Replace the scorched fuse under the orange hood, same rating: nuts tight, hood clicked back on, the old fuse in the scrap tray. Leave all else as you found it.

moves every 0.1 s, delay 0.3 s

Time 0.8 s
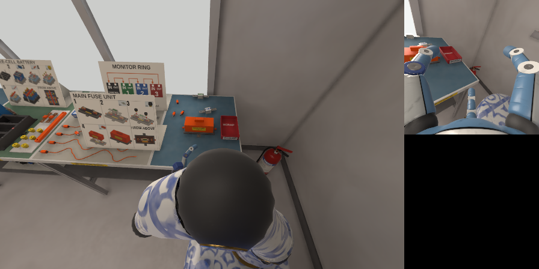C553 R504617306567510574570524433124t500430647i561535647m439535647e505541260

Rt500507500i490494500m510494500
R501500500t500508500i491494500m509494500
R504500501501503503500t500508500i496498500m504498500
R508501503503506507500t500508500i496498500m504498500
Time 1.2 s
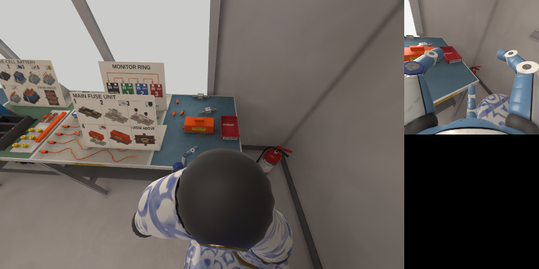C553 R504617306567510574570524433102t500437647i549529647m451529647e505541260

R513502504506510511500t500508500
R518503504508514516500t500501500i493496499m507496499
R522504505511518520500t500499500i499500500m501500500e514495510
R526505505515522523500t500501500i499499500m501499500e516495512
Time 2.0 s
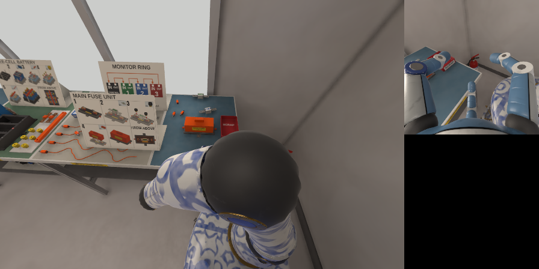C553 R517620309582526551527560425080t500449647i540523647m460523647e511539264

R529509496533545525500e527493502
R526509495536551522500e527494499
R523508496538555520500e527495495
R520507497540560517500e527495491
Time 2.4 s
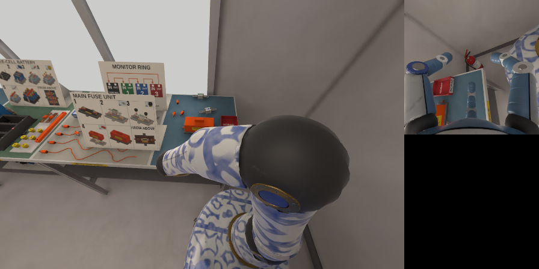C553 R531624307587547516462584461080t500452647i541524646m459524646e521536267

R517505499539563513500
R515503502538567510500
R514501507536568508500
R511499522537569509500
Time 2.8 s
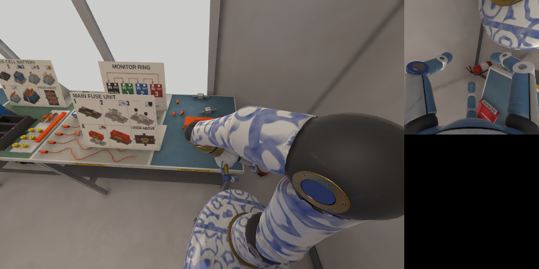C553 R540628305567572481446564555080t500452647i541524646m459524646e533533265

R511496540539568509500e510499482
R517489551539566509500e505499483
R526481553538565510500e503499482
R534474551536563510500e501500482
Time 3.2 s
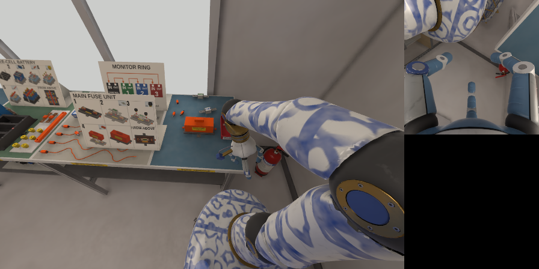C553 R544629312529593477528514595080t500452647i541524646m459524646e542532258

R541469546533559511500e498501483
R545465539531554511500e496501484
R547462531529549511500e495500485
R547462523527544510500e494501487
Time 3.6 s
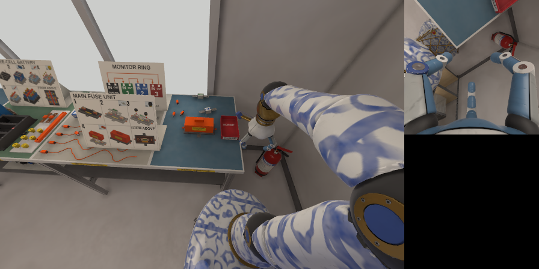C553 R555620336508599514596489527080t500452647i541524646m459524646e543532252

R544465516524538509500e493501489
R537469513520529507500
R526474517516515501500
R515479520512505495500
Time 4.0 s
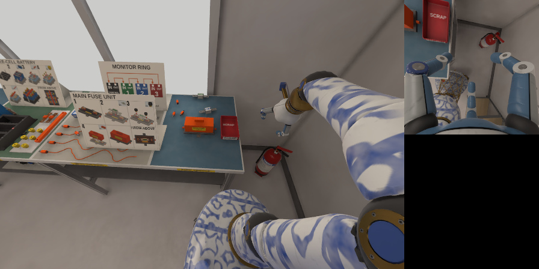C553 R576604349513588546589510455080t500452647i541524646m459524646e541532246

R507486516508501495500
R503493509504500497500
hold
hold
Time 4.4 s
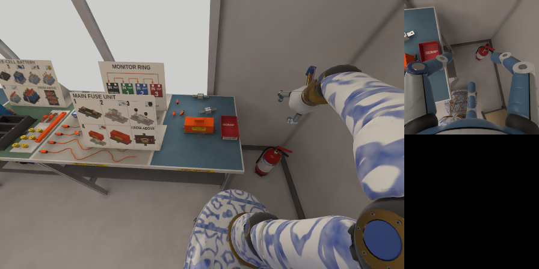C553 R587592357523576561577524441080t500452647i541524646m459524646e540532245

hold
hold
B500501500
B501506502
R499499500 B501513504
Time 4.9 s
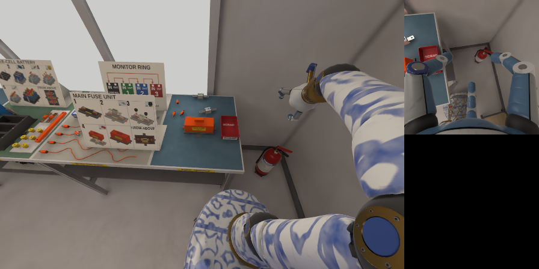C553 R587591359524575562578524442080t500452647i541524646m459524646e540532246

B501521506
B502529508
B503535509
B503541511
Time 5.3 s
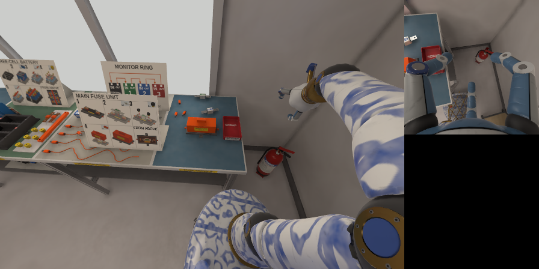C553 R587591359524575562578524442080t500452647i541524646m459524646e541532245

B504546512
B504551514
B504553515
B504553514
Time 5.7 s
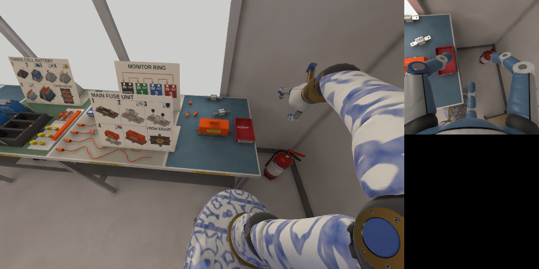C553 R587591359524575562578524442080t500452647i541524646m459524646e543532245

B504554514
B504554515
B503551514
B503547513
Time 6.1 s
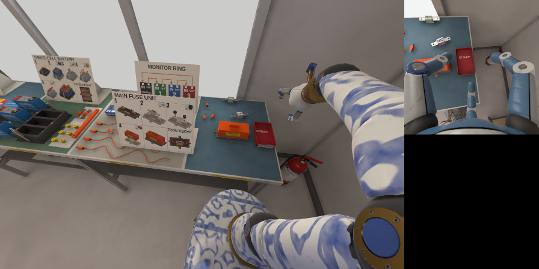C553 R587591359524575562578524442080t500452647i541524646m459524646e543532245

B503542511
B503537510
B503531508
B502524506
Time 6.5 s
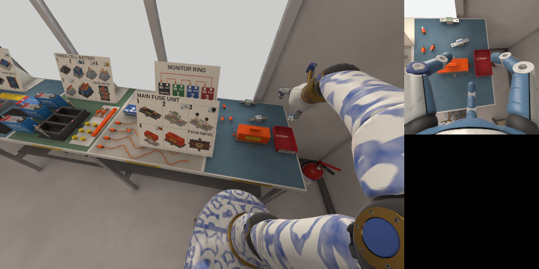C553 R587591359524574562578524442080t500452647i541524646m459524646e543532245

B501515505
B500507503
hold
hold
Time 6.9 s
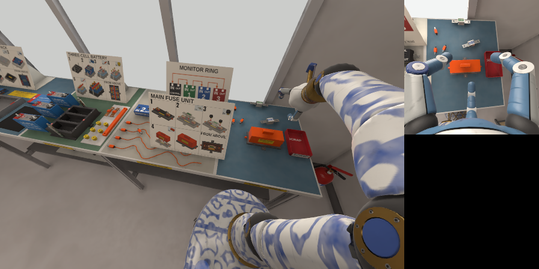C553 R587591359524575562578524442080t500452647i541524646m459524646e542532245

R500500500
hold
hold
R500501500
R500504500e500505500
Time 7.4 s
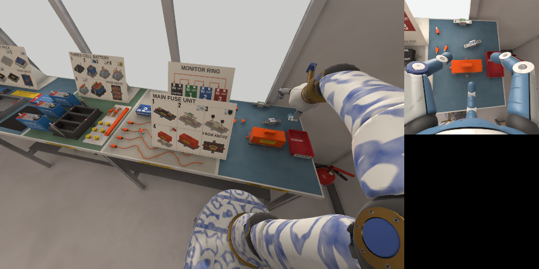C553 R587591359524575562578524442080t500452647i541524646m459524646e540532246

R500511500e500512500
R500517500e500518500
R500523500e500520500
R500526500e500521501
R500524500e500521500
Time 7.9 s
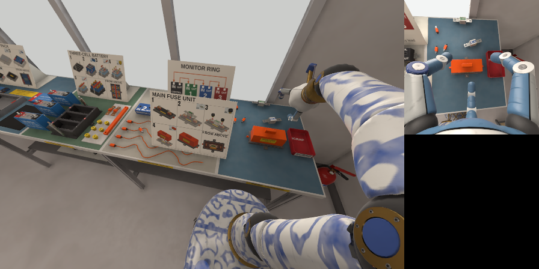C553 R587591359524575562578524442080t500452647i541524646m459524646e540531246

R500522500e500521500
R500520500e500521500
R500520500e500521500
R500520500e500521500
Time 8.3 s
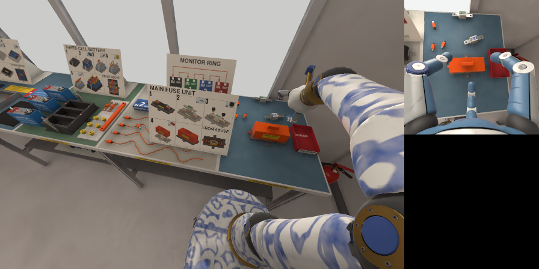C553 R587593359524575562578524442080t500452647i541524646m459524646e541531246

R500521500e500521500
R500520500e500521500
R500520500e500521500
R500519500e500521500
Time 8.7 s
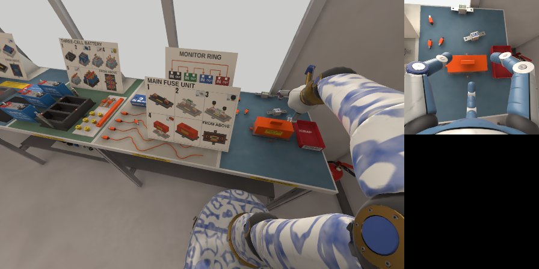C553 R587593359524575562578524442080t500452647i541524646m459524646e541531246

R500516500e500521499
R500509500e500515499
hold
hold
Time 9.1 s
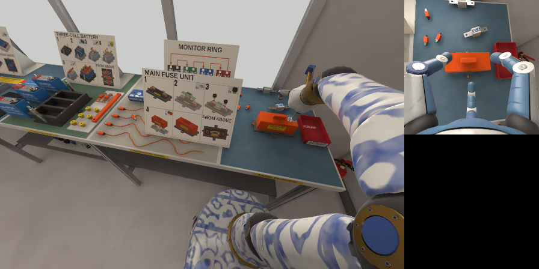C553 R587592359524575562578524442080t500452647i541524646m459524646e541531246

hold
hold
R502506506497487491500
R504511513495474482500
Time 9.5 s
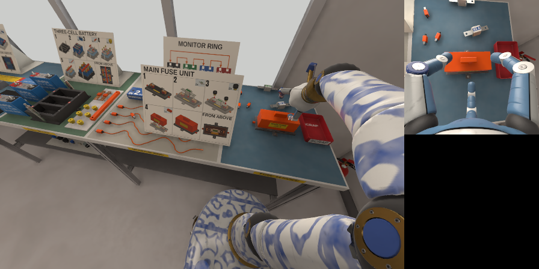C553 R587591359524575562578524442080t500452647i541524646m459524646e540532246

R506514517495469478500
R505515517495468477500
R505517516495468476500
R505520516496469477500
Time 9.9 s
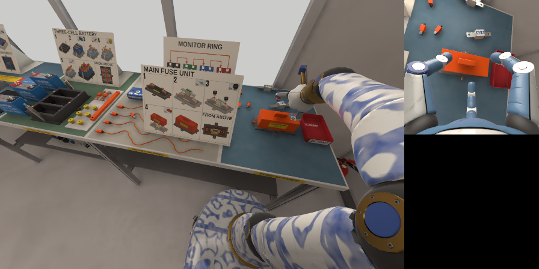C553 R588594362521574564592506462080t500452647i541524646m459524646e542532248

R504525512497475482500
R502527507499484488500
R501523502500493494500
R500516500
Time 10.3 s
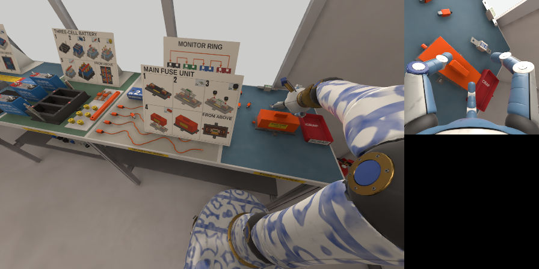C553 R590602370515572568596472508080t500452647i541524646m459524646e546532257

R500508500500499499500
hold
R500501500
hold
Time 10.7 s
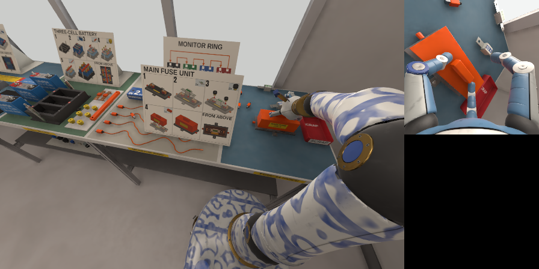C553 R590611371514571569592465517080t500452647i541524646m459524646e547533262

Rt500503500i498499500m502499500
Rt500508500i493496500m507496500
Rt500512500i490494500m510494500
Rt500512500i490494500m510494500
Rt500510500i490494500m510494500
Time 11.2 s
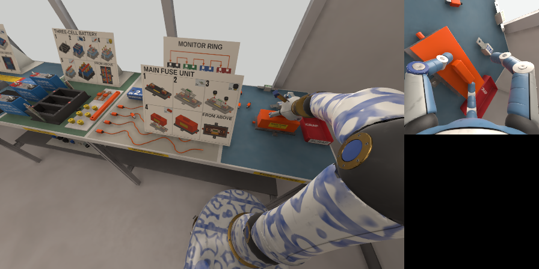C553 R590611371514570570592465518078t500453647i541523646m459523646e547533263

Rt500509497i491495497m511493497
Rt500518494i481489492m523486491
Rt500526489i474485486m532480483
Ri480488489m531480484
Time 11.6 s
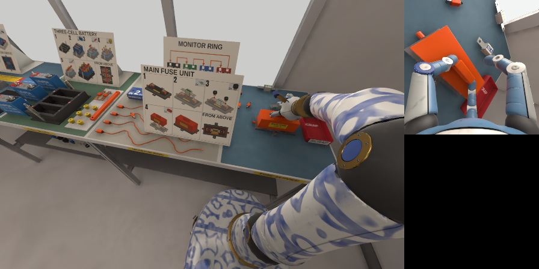C553 R590611371514571570592464518058t500462648i529517646m466520647e547533263

R501498500500500500500t500529489i486492493m533477483
Ri496498500m532476483
Ri499500502m532475483
hold
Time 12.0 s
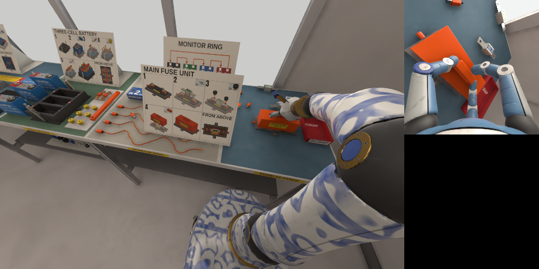C553 R590612371514571569592465517037t500464646i505503634m469522646e547533263

hold
R501494500
R501491500i500499499m531473483
R501490499
R501491500t500525491i500501500m524467484
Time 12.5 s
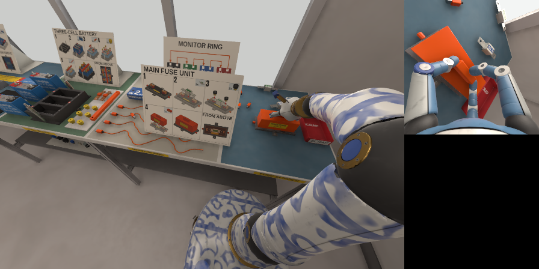C553 R590612371514571569592465517035t500465646i503502636m469522646e547533263

R500489500t500523491i501502501m521467485
R500489500t500523492i502503502m519467486
R500493500t500522492i503503502m518467487
R500497500i503501502m517468488
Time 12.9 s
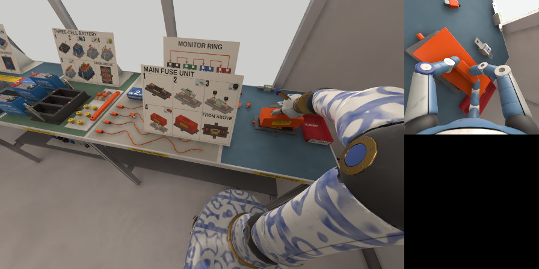C553 R590608371514571569592465518034t500466646i504502635m475526646e547532261

Rm517468488
Rt500524491i499498499m519467486
hold
hold
